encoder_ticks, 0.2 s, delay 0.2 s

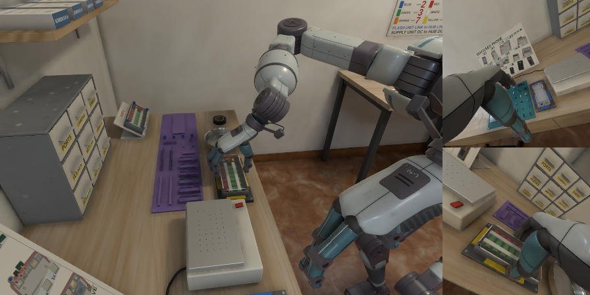R joints 143 69 -119 129 48 -68 81, 670 -308 50, 1 -4 -100, 98 -18 2, 77, tips 21 7 153, 34 104 154, 9 104 155. L joints 118 55 -58 127 67 -98 63, 665 189 271, 0 0 -100, -100 0 0, 119, tips 22 14 152, 30 -130 154, 6 -130 154. Torso joints 289. Base. Camera 925 360 621, -26 -79 -56, -95 31 0
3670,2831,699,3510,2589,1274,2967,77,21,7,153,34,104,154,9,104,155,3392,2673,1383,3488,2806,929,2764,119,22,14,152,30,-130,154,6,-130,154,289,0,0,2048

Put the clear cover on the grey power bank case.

3669,2830,699,3509,2591,1275,2966,81,21,5,153,34,105,154,9,106,155,3392,2673,1383,3488,2805,929,2764,119,22,14,152,30,-130,154,6,-130,154,289,0,0,2048
